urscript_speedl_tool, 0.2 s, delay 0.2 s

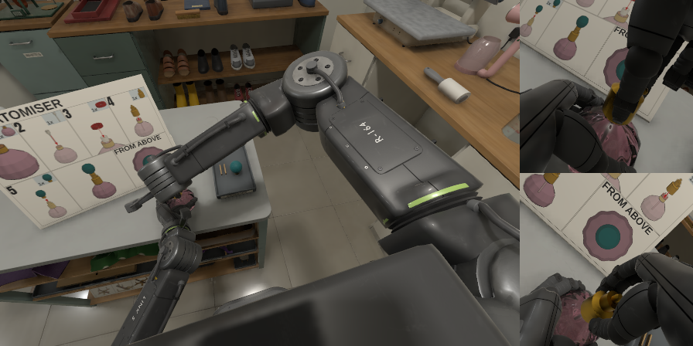R -227 482 281, 0 100 0, -51 0 86, 22, tips 11 22 104, 20 56 105, 5 55 104, -8 34 49, -18 33 44. L -228 534 287, 19 47 86, 98 0 -22, 67, tips 13 2 104, 18 -75 106, 3 -80 105, -10 -79 102, -24 -75 92. Base. Camera 569, 0 82 57, 100 0 0

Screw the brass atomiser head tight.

speedl(in_tool([-0.002, -0.001, 0.000, 0.00, 0.00, -0.21]), a=5) # right
rq_move(186) # right
set_thumb([-0.016, -0.073, 0.020]) # right
set_index([0.007, 0.046, 0.011]) # right
set_middle([0.000, 0.036, 0.010]) # right
set_ring([0.000, 0.000, 0.000]) # right
set_little([-0.002, -0.004, 0.005]) # right
speedl(in_tool([-0.001, 0.004, 0.001, -0.06, 0.04, 0.03]), a=5) # left
rq_move(91) # left
set_thumb([0.000, 0.000, 0.000]) # left
set_index([0.000, 0.000, 0.000]) # left
set_middle([0.000, 0.000, 0.000]) # left
set_ring([0.000, 0.000, 0.000]) # left
set_little([0.000, 0.000, 0.000]) # left
set_base([0.000, 0.000, 0.00])
